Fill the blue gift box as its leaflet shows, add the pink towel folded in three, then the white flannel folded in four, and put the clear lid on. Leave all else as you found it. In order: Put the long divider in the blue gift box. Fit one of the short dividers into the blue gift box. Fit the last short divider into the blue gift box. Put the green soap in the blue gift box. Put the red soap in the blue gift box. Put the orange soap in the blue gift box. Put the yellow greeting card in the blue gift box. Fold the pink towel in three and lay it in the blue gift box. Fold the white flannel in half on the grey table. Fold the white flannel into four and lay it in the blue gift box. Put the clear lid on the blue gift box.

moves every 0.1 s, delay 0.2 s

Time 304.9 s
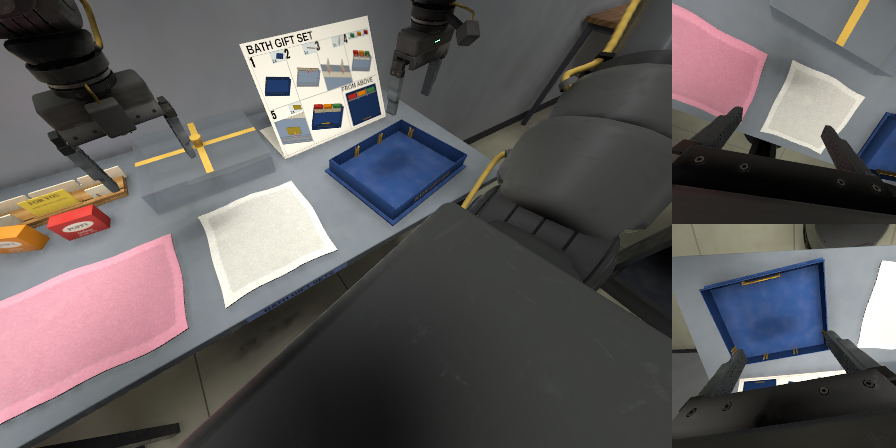C554 R539567379500600500426500432110e585488337 L425567324500600500574500568110e429483254 E458554

hold
E509500
E530500
E562500
E597500
E626500
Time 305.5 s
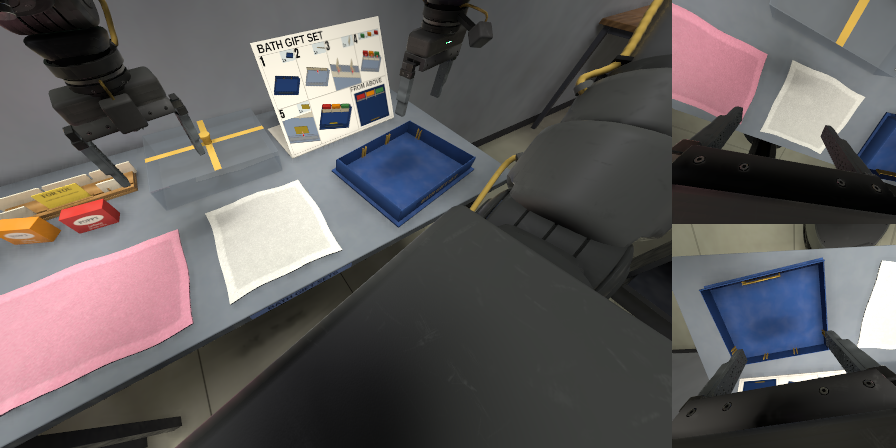C554 R547567376500600500423500437110e591488332 L430567328500600500577500563110e430483258 E461554

E646500
E653500
E648500
E631500
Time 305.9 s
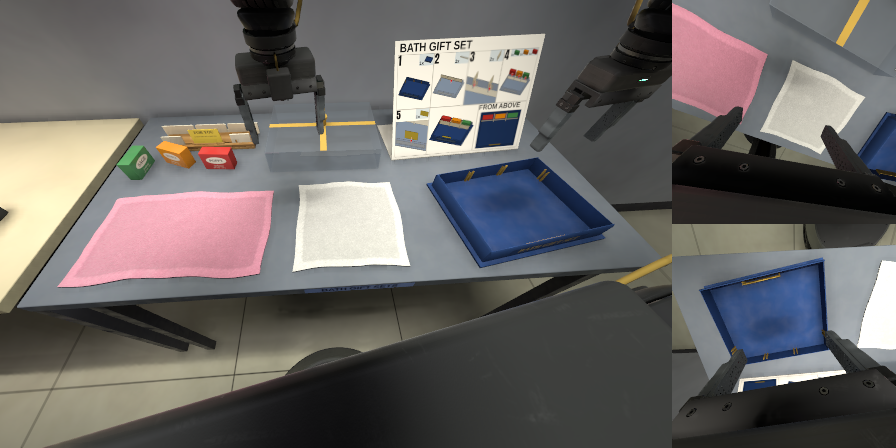C554 R612567335500600500402500482110e629488275 L486567350500600500598500518110e452483289 E490554

E602500
E565500
hold
hold
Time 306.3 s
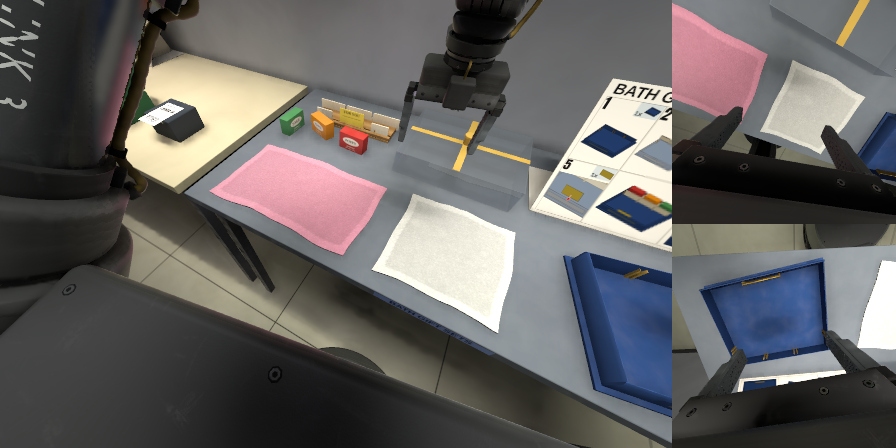C554 R649567263500600500406500535110e633488203 L548567340500600500594500465110e488483305 E521554

hold
hold
hold
hold
hold
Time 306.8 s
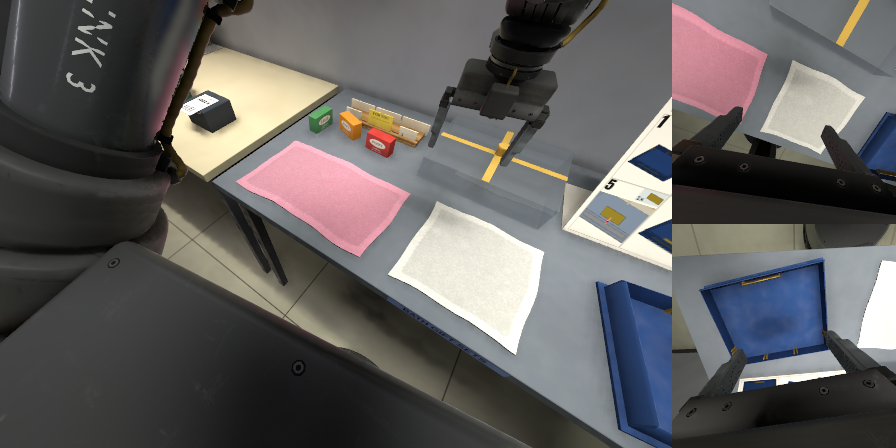C554 R651567252500600500409500542110e630488193 L556567336500600500591500458110e493483305 E525554

R500498500 L500498500
R500493500e500493500 L500493500e500493500
R500487500e500487500 L500487500e500486500
R499481500e501480500 L499481500e500480501
R499477500e500478500 L499477500e500478500
R500471500e498474500 L499472500e499475499
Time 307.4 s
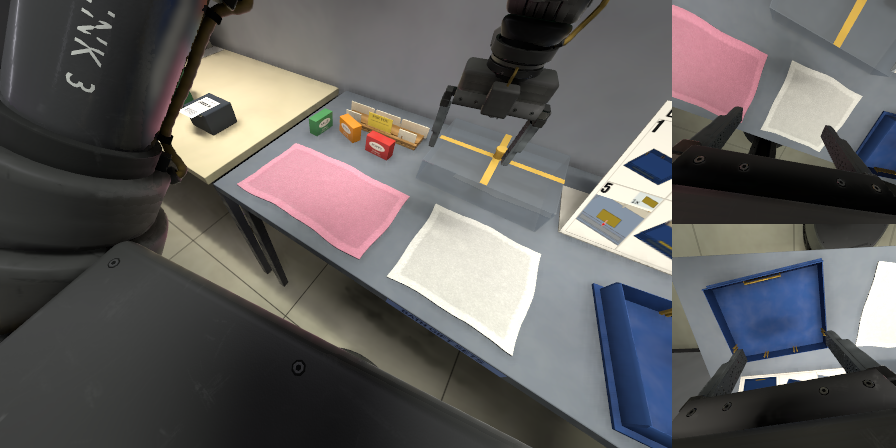C554 R651567252500600500409500542110e630489193 L557567336500600500591500458110e493484305 E525554

R500471500e497474500 L500471500e499475498
R499474500e498476500 L500474500e500476499
R499477500e500477500 L500477500e500477500
R500477500e500477500 L500478500e500477500
